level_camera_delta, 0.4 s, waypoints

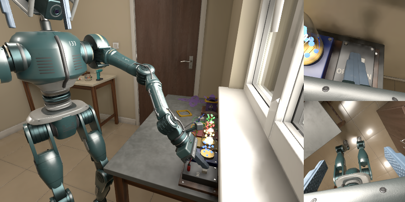R -268 -36 443, 0 100 0, -68 0 -73, 110. L 192 445 482, 67 71 -23, -34 2 -94, 0. Base. Camera 508, 0 36 93, 100 1 0

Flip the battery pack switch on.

R500500499 L480436521498501500500 B500500499
